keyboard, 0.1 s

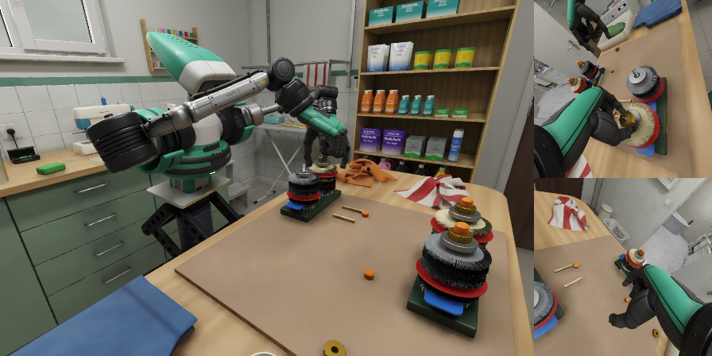R 133 184 585, 2 100 8, 97 0 -24, 41, tips 15 8 125, 15 85 126, 7 43 74, -10 41 66, -21 39 60. L 182 243 848, 0 100 0, 7 0 100, 15, tips 14 -27 124, 14 -70 125, 6 -44 63, -10 -42 57, -21 -41 51. Base. Camera 413, -1 35 94, 100 3 0

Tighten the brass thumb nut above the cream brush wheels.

R> x1 L> e12 x15 ring 0 -1 -1 little -1 -1 -1
